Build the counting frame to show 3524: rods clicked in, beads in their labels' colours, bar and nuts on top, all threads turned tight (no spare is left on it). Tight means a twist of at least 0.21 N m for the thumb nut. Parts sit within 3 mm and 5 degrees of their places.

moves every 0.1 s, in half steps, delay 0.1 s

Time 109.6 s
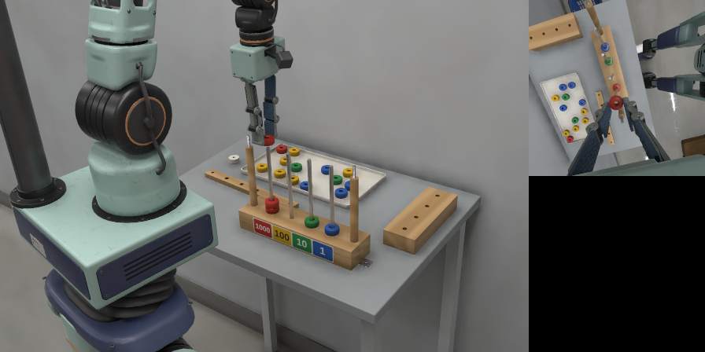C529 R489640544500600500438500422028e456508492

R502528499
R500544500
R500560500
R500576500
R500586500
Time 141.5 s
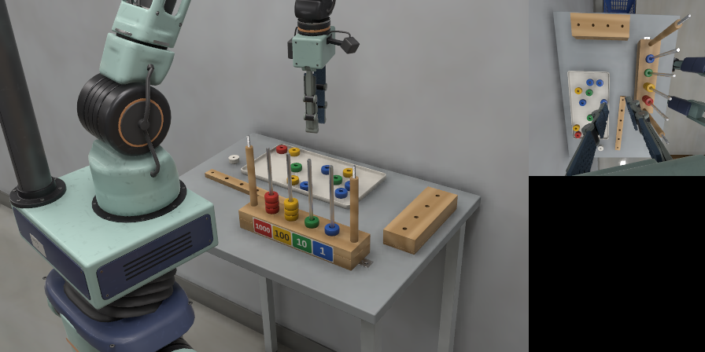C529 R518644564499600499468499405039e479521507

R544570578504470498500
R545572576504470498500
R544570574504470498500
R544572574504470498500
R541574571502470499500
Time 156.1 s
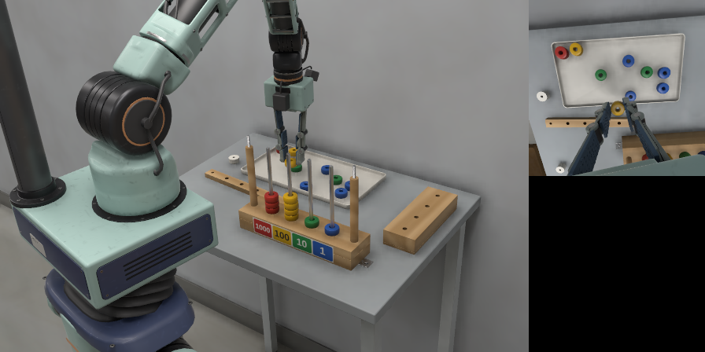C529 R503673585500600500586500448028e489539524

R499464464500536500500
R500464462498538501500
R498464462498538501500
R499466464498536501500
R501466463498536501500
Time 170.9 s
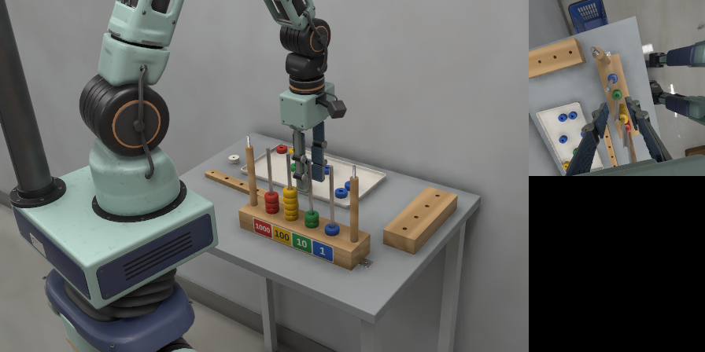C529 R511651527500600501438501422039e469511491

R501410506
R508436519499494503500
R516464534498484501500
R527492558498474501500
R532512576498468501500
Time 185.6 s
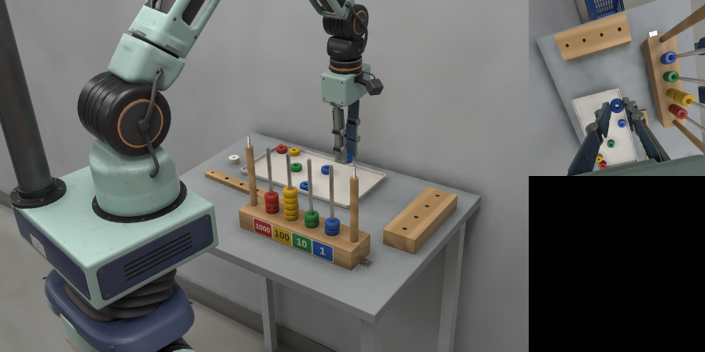C529 R530657555500600501438501422029e485525507

R480432425
R480430425
R480432425
R479444418
R478462417
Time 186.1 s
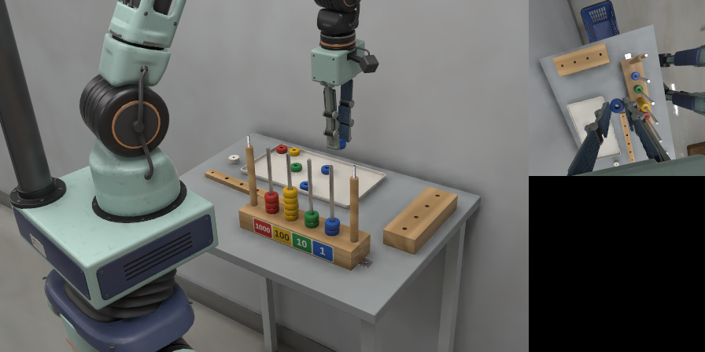C529 R525638535500600501438501421029e470511490

R480486425
R485506442
R492520468
R499522489
R499516498
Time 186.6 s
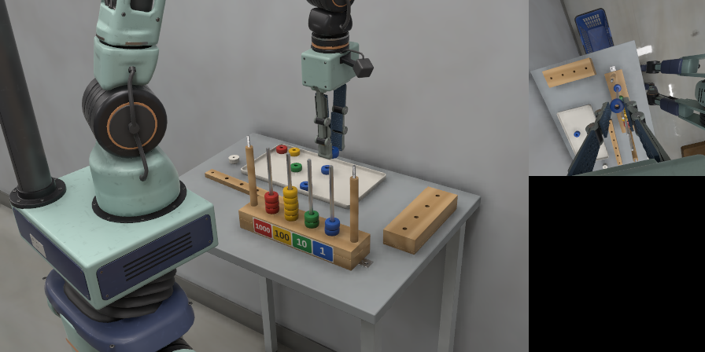C529 R520637519499600500438500422029e465509485

R500506500
hold
hold
hold
R500506500
R500516500
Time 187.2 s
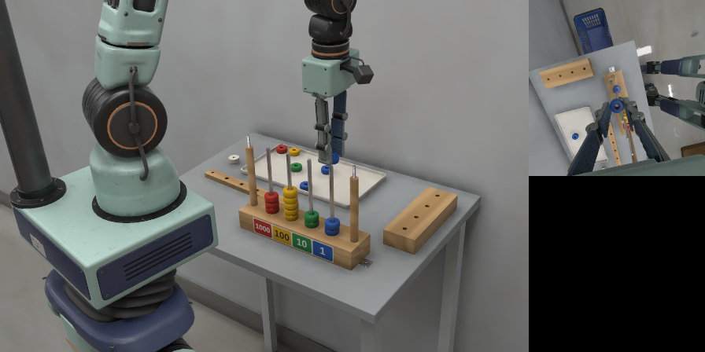C529 R520639519500600500438500422029e466509485

R502524499
R500530500
R500544500
R499560498
R500576500
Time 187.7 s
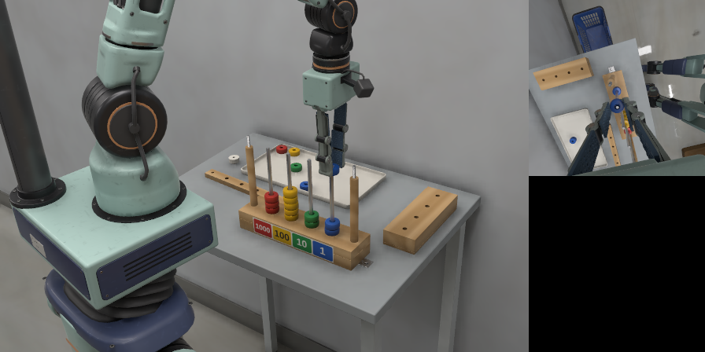C529 R521648519499600500438499422029e473513489

R500584500
R500582500e560536527
R500568500
R499548498
R500528500
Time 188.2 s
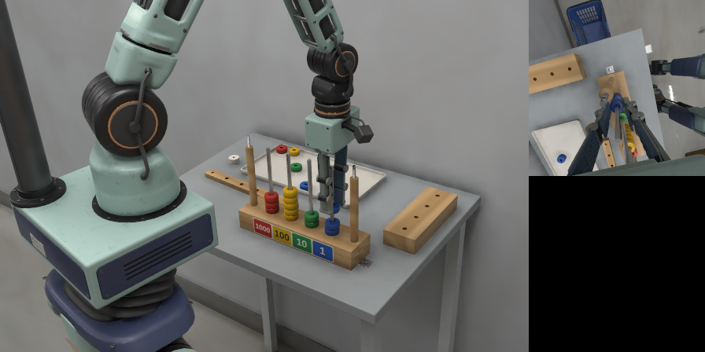C529 R521669519499600500438499422029e488522496

R500512500
hold
hold
hold
R499500498500500500510
hold
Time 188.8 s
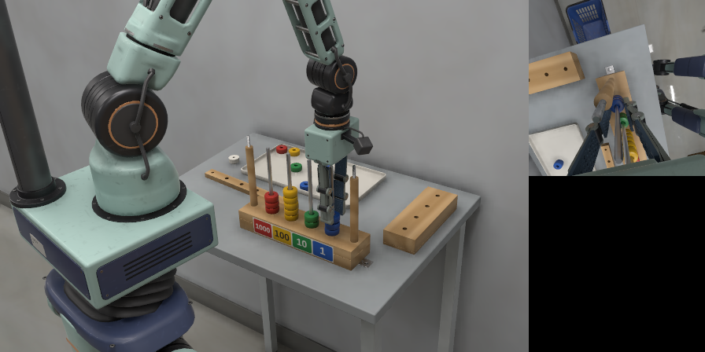C529 R521671519500600500438500422029e488523497

hold
hold
hold
hold
R501486502
R501470502
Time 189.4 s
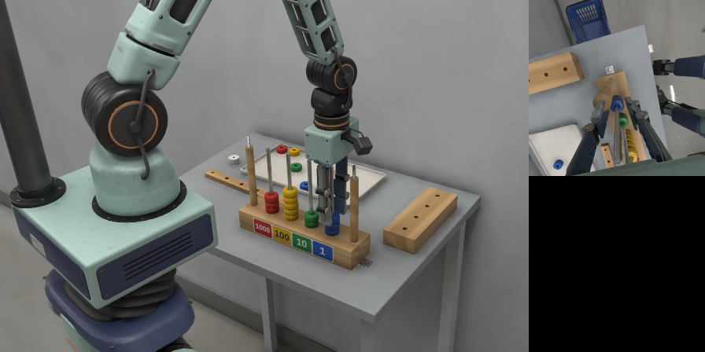C529 R520671519500600500438500422039e488522497

R500444500
R499420498
R500402500
R499396503
R499402507
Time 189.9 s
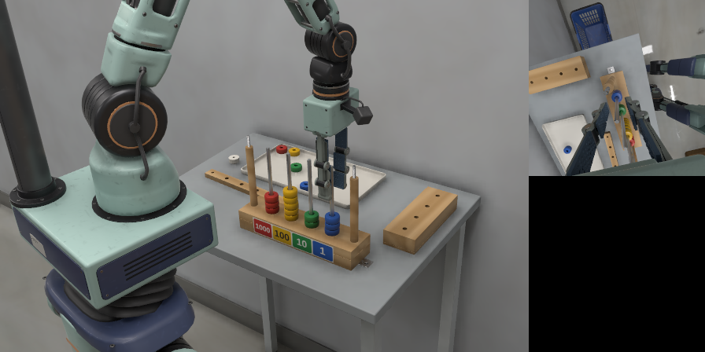C529 R521651519500600500438500422039e472512488

R501416518
R503448548
R504482580
R505512597
R505528602
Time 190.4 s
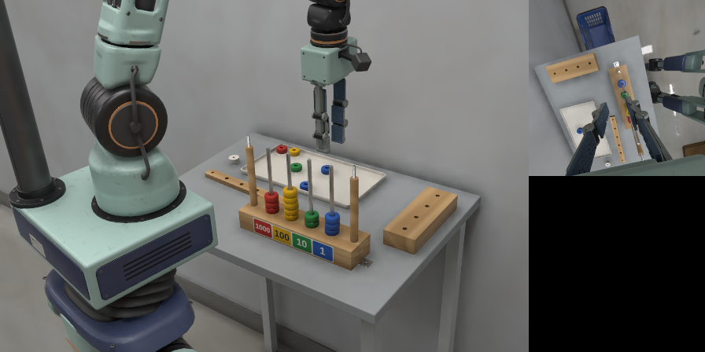C529 R521636532500600500438500422039e469511491

R505542602
R506550599e550542559
R507554596
R506556595
R504556596
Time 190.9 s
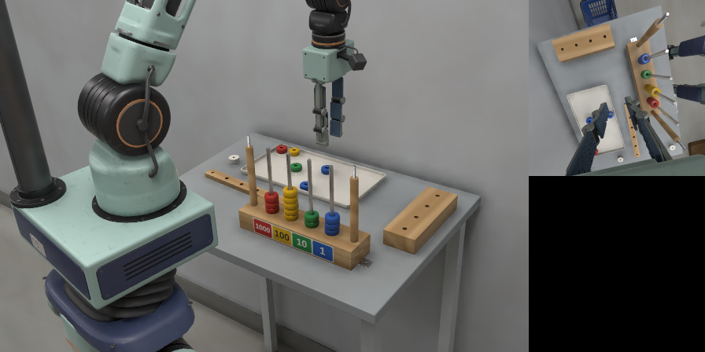C529 R523649559499600499438499422039e482524509

R504556596
R506554595
R506554595
R506556595
R506558592
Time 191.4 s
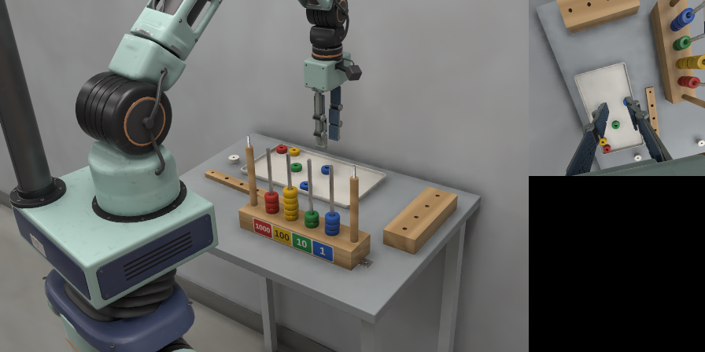C529 R524663585499600499438499422039e488542528

R506564574
R503568553
R501558527
R502538508
R503516501
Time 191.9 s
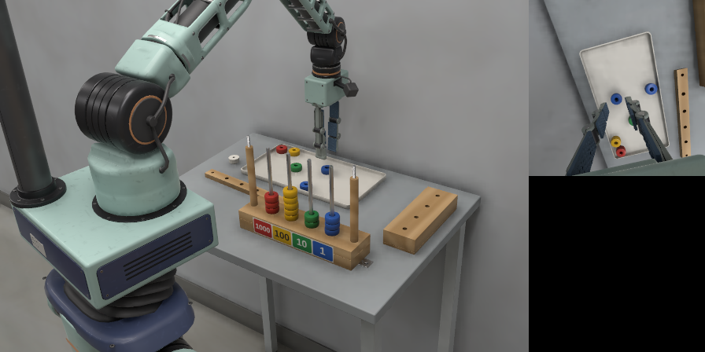C529 R524680599499600499438499422039e490558539

hold
hold
hold
hold
R500508500
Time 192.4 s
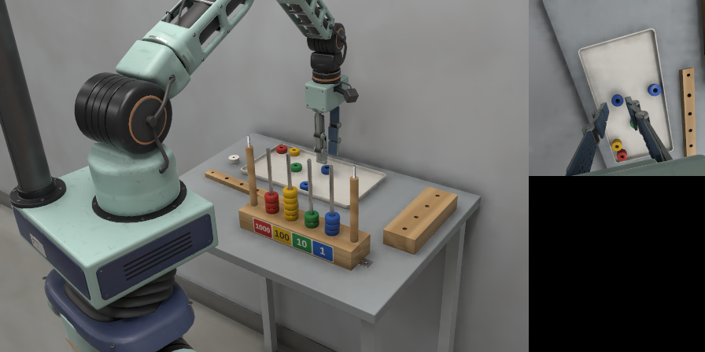C529 R525681599500600500438500421039e490558539

R500516500
R500528500
R500534500
R499530498e508518502
R500520500e507512501
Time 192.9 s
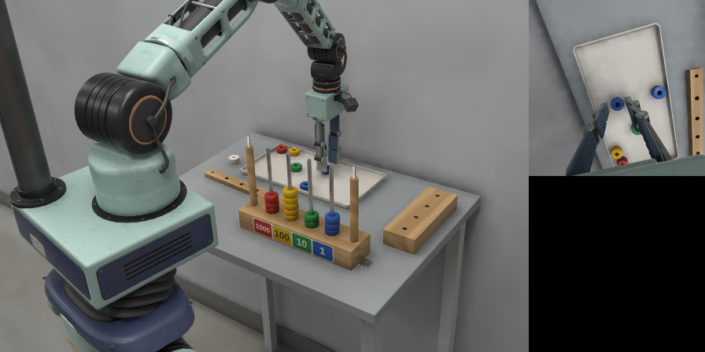C529 R524688599500600500438500421039e491563540

R500508500500502500500e503506501
hold
R500500500
R500500500500500500483
hold
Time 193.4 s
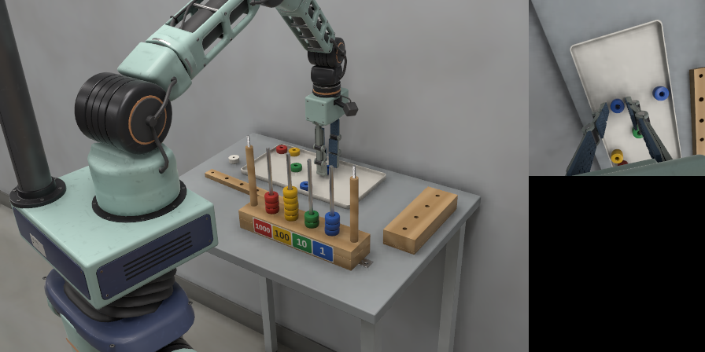C529 R525689599500600500438500422037e491564540

hold
hold
hold
hold
R500488500
R499472498
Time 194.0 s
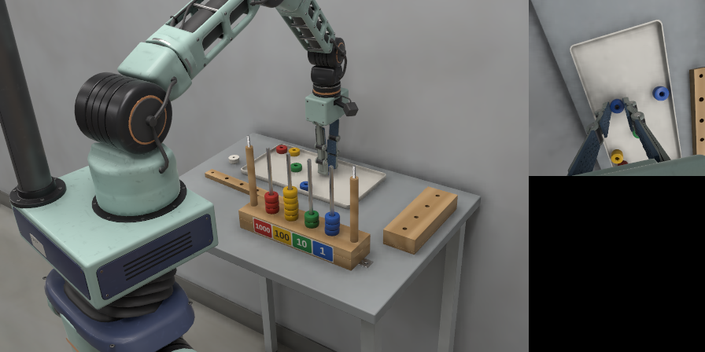C529 R524688599500600500438500422028e491563540

R500448487
R498432471
R497430445500500500500
R496442420
R496448409
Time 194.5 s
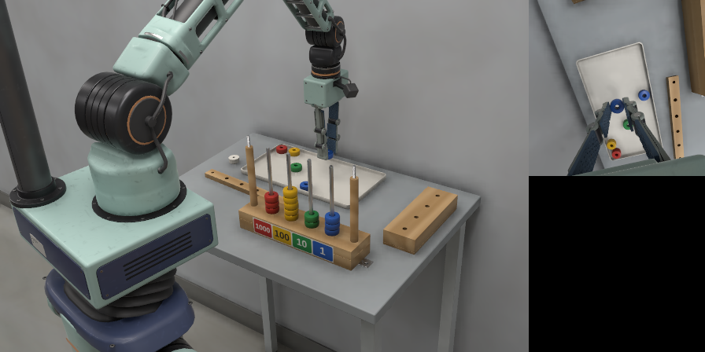C529 R524672588500600501438501422028e489545530

R496448409
R495448407
R495448407
R495450407
R496450409e479448432
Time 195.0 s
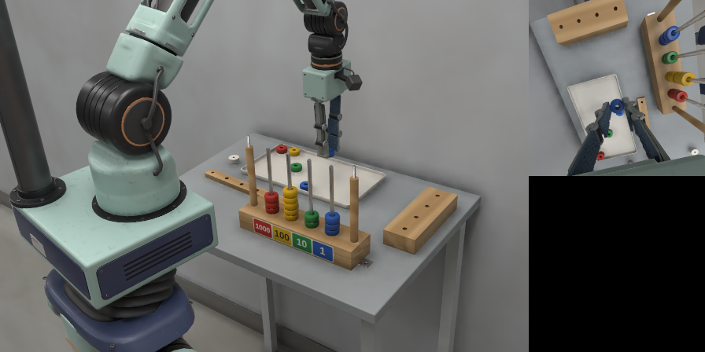C529 R522658562500600501437501422028e484526512

R496450409e476450431
R497448406
R497448406
R495450407
R496450409
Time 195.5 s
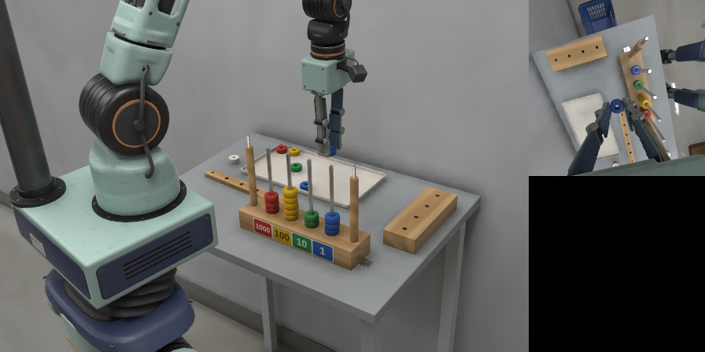C529 R521644537500600501438501422028e474513494

R496452413
R497466427
R499482444
R501502468
R500516487
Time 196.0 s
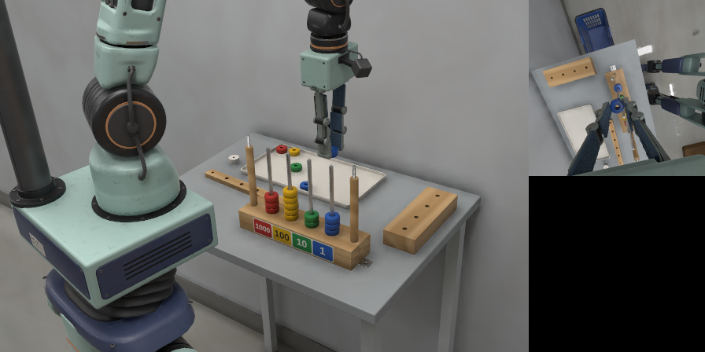C529 R520637520500600501438500422028e465509484

R501516497
hold
hold
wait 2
R502508499
R502518499
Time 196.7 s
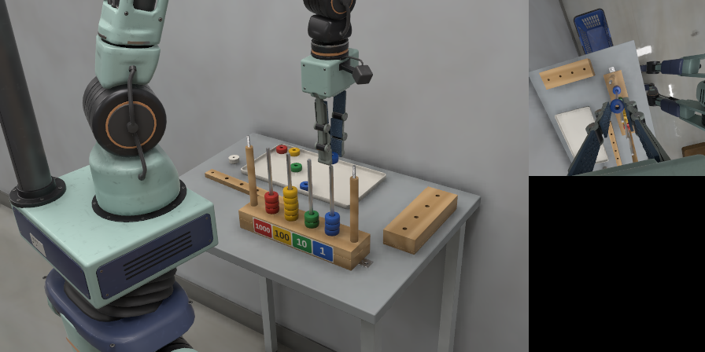C529 R520639519500600500437500422028e467509485

R502530499
R500538500
R500560500
R500580500
R500588500
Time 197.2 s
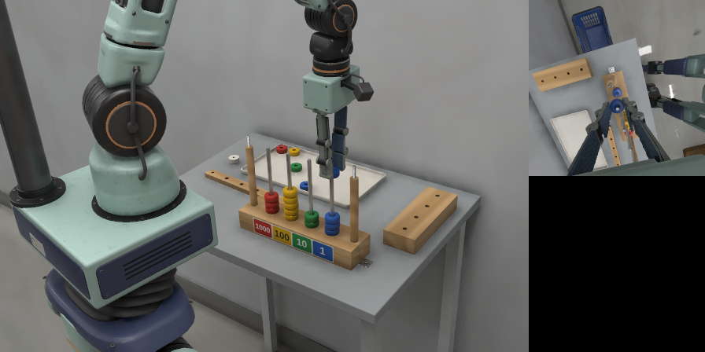C529 R521651519499600500437499422028e477514490

R500582500
R500560500
R500538500
R500516500
R500504500
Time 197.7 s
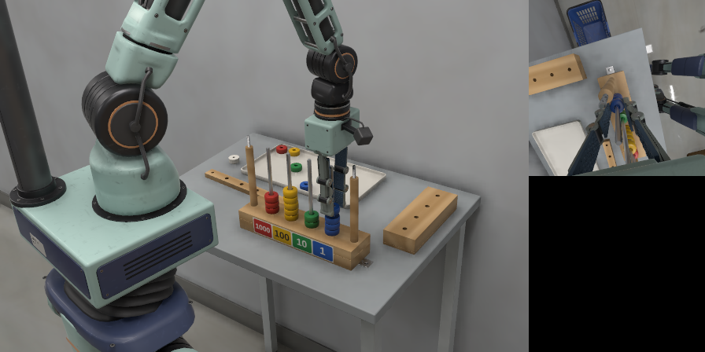C529 R521668519500600500437500422028e486521496

hold
hold
R500500500500500500511
hold
hold
hold
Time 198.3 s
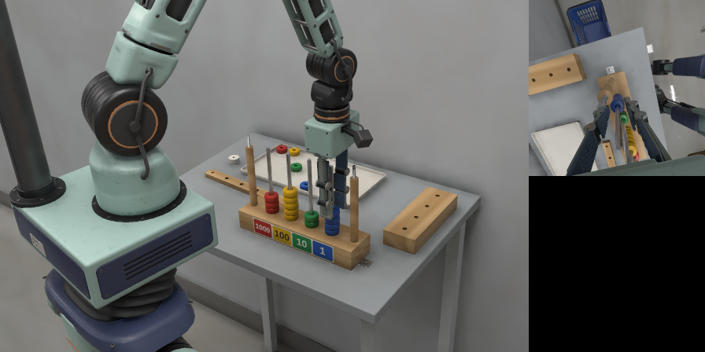C529 R521668519500600500437500422039e486521496

hold
hold
R499488498
R500472500
R500446500
R500424500
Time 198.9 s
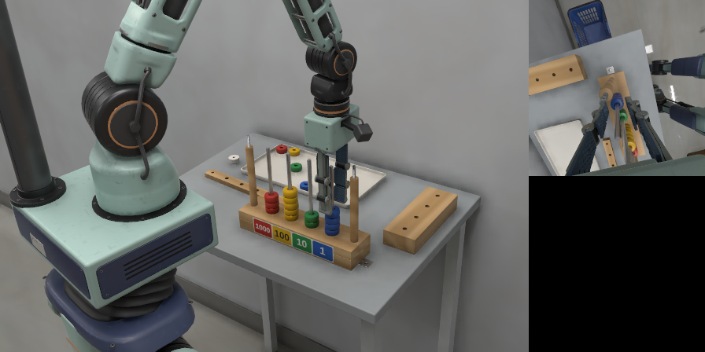C529 R521662519500600500437500422039e482517493

R498406501
R497400504
R490410515
R479428532
R462458557
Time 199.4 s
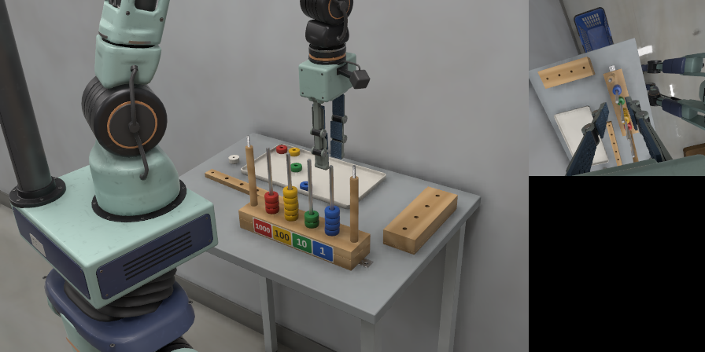C529 R518637522500600500437501422039e464508485

R449484578498502501500
R443500588
R441506589500502500500e504506525
R441516584
R443526583503502501500
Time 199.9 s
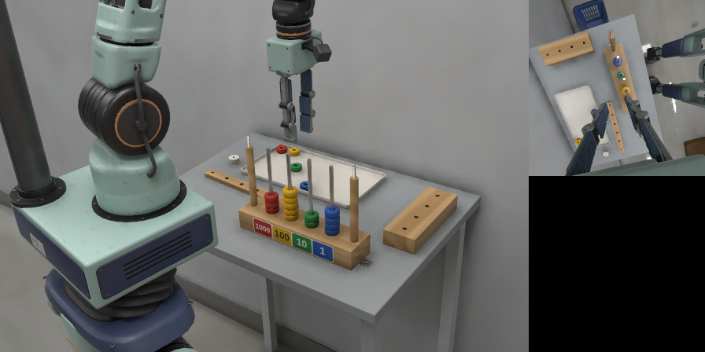C529 R503637545501600499436500423039e463510492

R446540581
R449552575500502500497
R453562569
R455568565503502501500
R457570564503502501500
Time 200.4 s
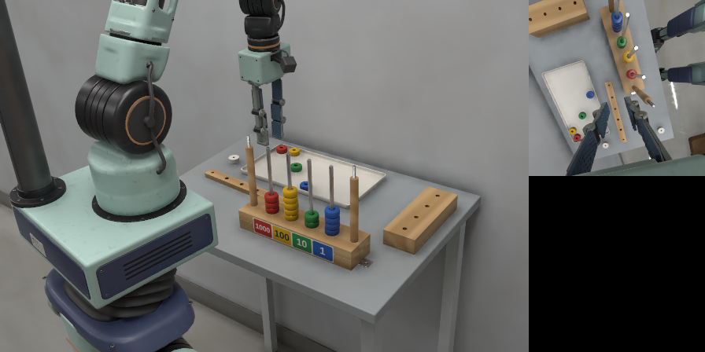C529 R489652565500600499435499424036e468517510

R457572564
R457574564502502499500
R461574558
R469574544502502499500e504552562
R479572529
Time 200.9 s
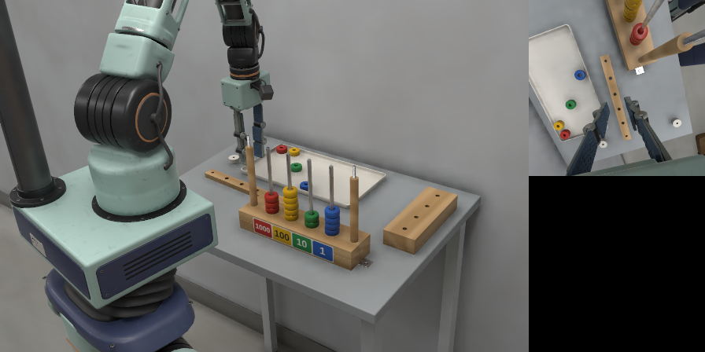C529 R479672581500600499433499425036e469532531

R490556515
R498536505503500501500
R502516499
hold
hold
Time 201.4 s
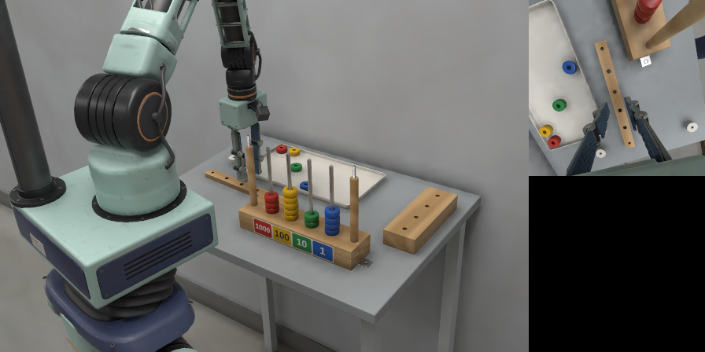C529 R477681583500600500433500426036e470538536

hold
hold
R498508501
R496518502
R496532502
R498540501
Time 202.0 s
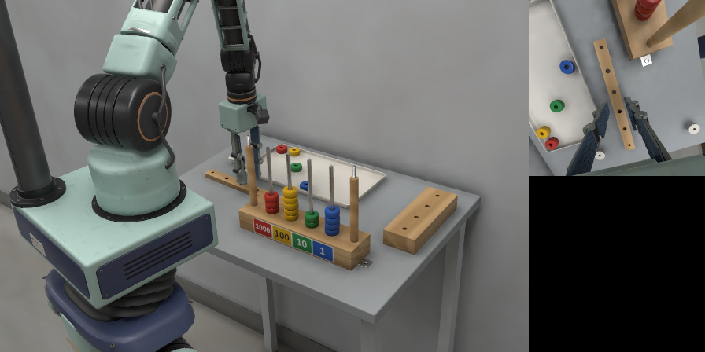C529 R477685583500600500433500426036e470540538

R500534500
R500524500
R500512500
hold
hold
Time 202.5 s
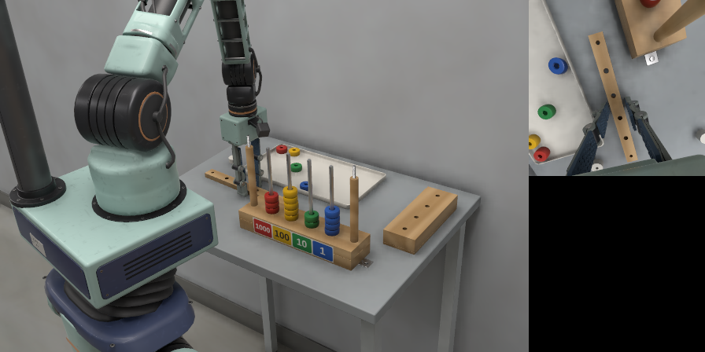C529 R477691583500600500433500426036e470544541

R500500500500502500464
hold
hold
hold
hold
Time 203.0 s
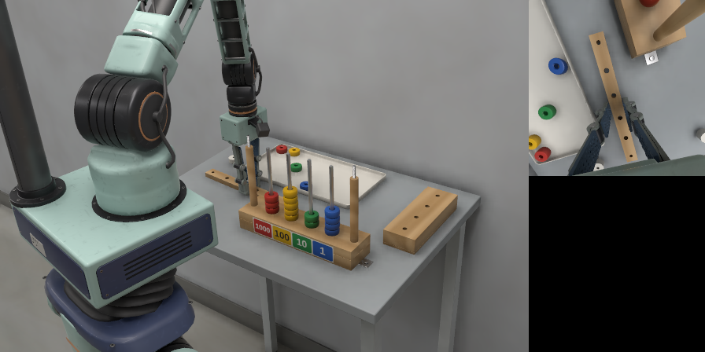C529 R477691583500600500433500426025e470544541

hold
R500486500
R501468497
R505442493
R512422484500498500500
R524414464
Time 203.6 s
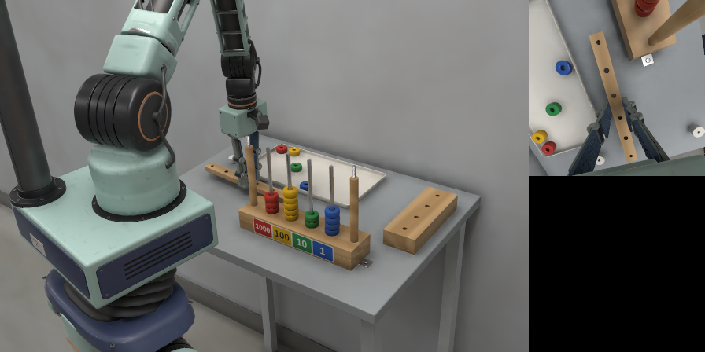C529 R478681582500600500433500426025e469535534

R539420445500498500500
R548426433e517444418
R552432429498496501500
R552434429
R551434430498498501500
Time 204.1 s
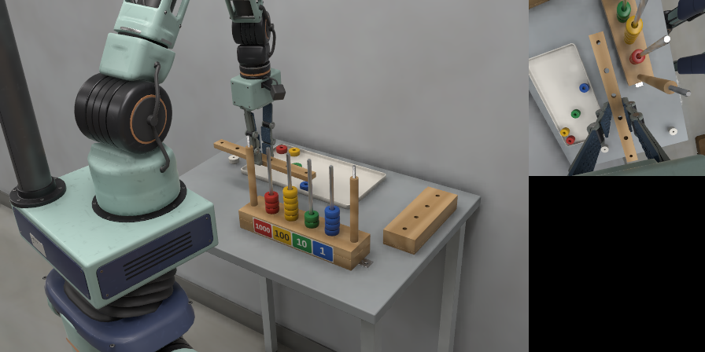C529 R489660566500600501435501424025e472520512

R552432429498496501500
R552432429
R552434429498498501500
R551436430497498499500
R545444440497498499500
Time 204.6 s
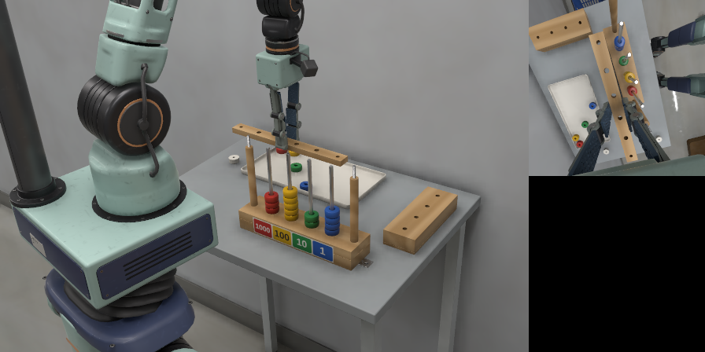C529 R503642546500600501437501422025e466510493

R535458452498498501500
R524480469
R512502484
R504508495
hold
